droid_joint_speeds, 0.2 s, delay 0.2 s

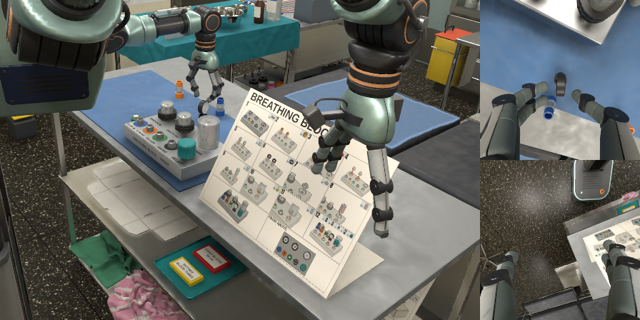R joints -14 129 120 118 -59 -63, 409 -385 363, 0 0 -100, 0 100 0, 126, tips 0 -75 146, 12 74 147, -12 74 147. L joints 22 41 64 37 -91 -66, 488 554 95, 0 0 -100, -65 76 0, 36, tips 0 27 146, 12 -26 146, -12 -26 146. Torso joints 861. Base. Camera 60 -858 736, 32 80 -51, 94 -34 6

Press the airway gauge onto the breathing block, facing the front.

[0.01, -0.01, 0.00, -0.01, -0.01, 0.01, 0.00, 0.000, 0.000, 0.000, 0.000, 0.000, 0.000, 0.000, 0.000, 0.000, 0.06, -0.11, -0.29, -0.11, 0.21, -0.08, 0.82, 0.000, -0.014, 0.000, 0.000, 0.019, -0.001, 0.000, 0.019, -0.001, 0.000, 0.000, 0.000, 0.00]
